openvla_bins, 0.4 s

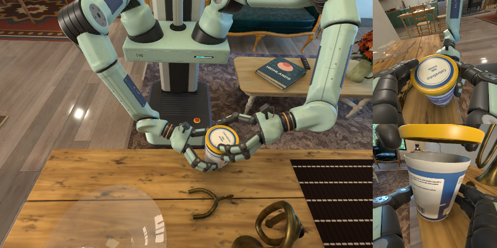R 108 108 688, 91 42 -2, -35 73 -58, 93, tips 0 -59 177, 15 57 178, -15 56 178. L 121 43 604, -93 26 27, 0 -72 70, 96, tips 0 62 177, 15 -47 178, -15 -66 178. Camera 653, 2 -62 -79

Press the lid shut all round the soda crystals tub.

127 127 127 128 128 128 173 128 122 128 128 134 128 128 134 128 128 123 123 128 119 116 136 128 128 128 128 128 128 128 128 128
